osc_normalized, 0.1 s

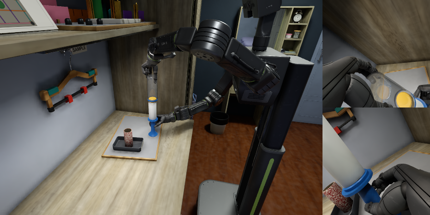R 541 95 75, 41 88 -26, 91 -42 0, 18, tips 13 22 104, 21 52 105, 6 53 105, -9 36 47, -18 35 43. L 543 99 352, 0 0 -100, -67 74 0, 47, tips 14 -6 105, 21 -66 105, 6 -66 105, -9 -35 47, -18 -35 43. Base. Camera 292 941 634, 21 -87 -45, -97 -23 1

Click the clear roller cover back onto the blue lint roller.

[0.000, 0.000, 0.000, 0.000, 0.000, 0.000, 0.92, 0.000, 0.000, 0.000, 0.000, 0.000, 0.000, 0.000, 0.000, 0.000, 0.000, 0.000, 0.000, 0.000, 0.000, 0.000, -0.001, -0.002, -0.131, 0.000, 0.000, 0.000, 0.19, 0.000, 0.000, 0.000, 0.000, 0.000, 0.000, 0.000, 0.000, 0.000, 0.000, 0.000, 0.000, 0.000, 0.000, 0.000, 0.000, 0.000, 0.000]
